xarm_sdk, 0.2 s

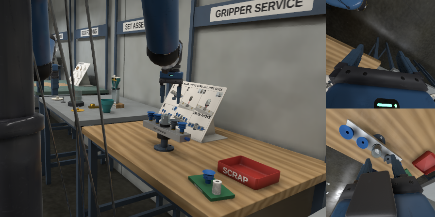R 585 31 216, 0 0 -100, 42 -91 0, 57. L 347 536 218, 0 0 -100, 0 100 0, 94. Base. Camera -384 -557 387, 83 53 -18, 55 -84 5
right.set_servo_cartesian([585.2, 30.6, 216.5, -180.0, 0.1, 24.8])
right.set_gripper_position(515)
left.set_servo_cartesian([347.2, 535.6, 218.1, 179.9, 0.1, -180.0])
left.set_gripper_position(850)
base.move(0.0, 0.0, 0.0)

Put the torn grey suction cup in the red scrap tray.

right.set_servo_cartesian([574.1, 16.7, 193.1, -180.0, 0.1, 33.8])
left.set_servo_cartesian([347.5, 536.0, 217.7, 179.9, 0.1, -180.0])
